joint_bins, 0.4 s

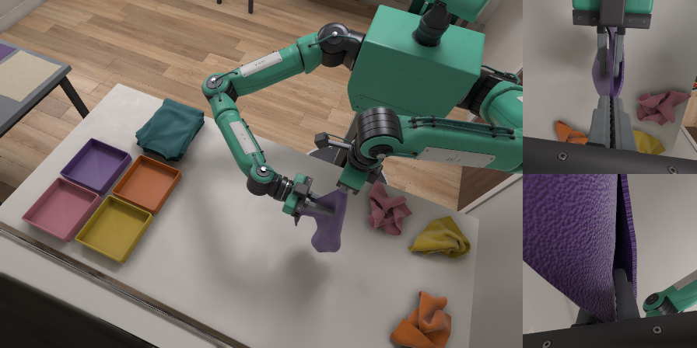R joints 64 50 -69 102 -27 44 -80, 572 -72 270, -4 100 -9, -100 -4 0, 12. L joints 118 7 -96 77 118 -94 -25, 570 -67 403, 0 -1 -100, -100 9 0, 2. Torso joints 611. Base. Camera 977 -132 1049, -47 -17 -86, -41 91 4

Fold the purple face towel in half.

119 129 130 124 129 133 119 27 128 128 128 128 128 128 128 7 128 128 128 128
